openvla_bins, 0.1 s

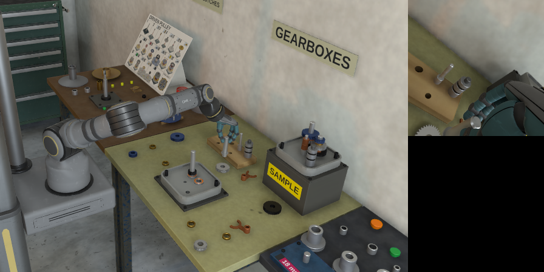R 77 12 1592, -6 85 52, 95 -11 30, 9, tips 13 28 104, 21 49 106, 6 51 105. Base. Camera 947, 6 -86 -51

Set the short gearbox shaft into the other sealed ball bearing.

118 135 114 128 130 130 0 129 128 128 128 128 128 128 128 128 128 128 128
